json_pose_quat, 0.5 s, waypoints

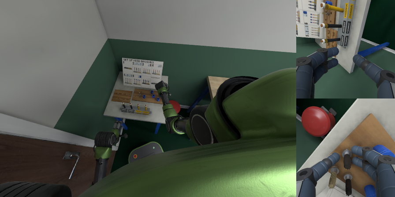R 540 -381 38, 0 1 -100, -31 95 1, 21, tips 0 -20 146, 12 19 147, -12 19 147. L 350 92 194, 67 -33 -66, -60 29 -75, 26, tips 0 22 145, 12 -21 147, -12 -21 147. Base. Head -22 60. Camera 94 -26 924, 46 -19 -87, -38 -92 0
{"right": {"position": [0.540, -0.381, 0.038], "rotation": [0.000, 0.155, -0.988, -0.003], "gripper": 0.021, "thumb": [0.000, -0.020, 0.146], "index": [0.012, 0.019, 0.147], "middle": [-0.012, 0.019, 0.147]}, "left": {"position": [0.350, 0.092, 0.194], "rotation": [0.217, -0.485, 0.773, -0.347], "gripper": 0.026, "thumb": [0.000, 0.022, 0.145], "index": [0.012, -0.021, 0.147], "middle": [-0.012, -0.021, 0.147]}, "base": [0.000, 0.000, 0.000], "head": [-0.392, 1.044]}

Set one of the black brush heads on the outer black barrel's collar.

{"right": {"position": [0.540, -0.380, 0.028], "rotation": [-0.001, 0.155, -0.988, -0.003]}, "left": {"position": [0.350, 0.092, 0.193]}, "head": [-0.389, 1.042]}
